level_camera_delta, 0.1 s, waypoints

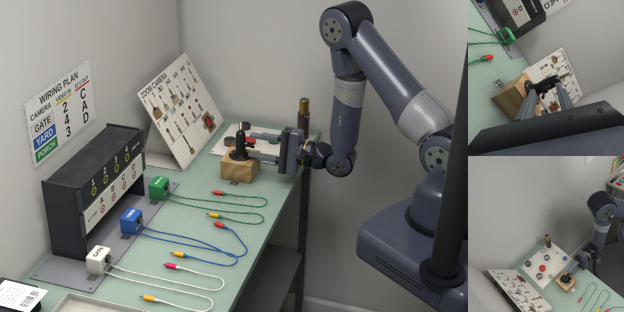R 49 825 1537, -95 -1 33, 7 -98 19, 40. Camera 912, 0 49 87, 100 0 0

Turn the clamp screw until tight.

R500500500529500489500
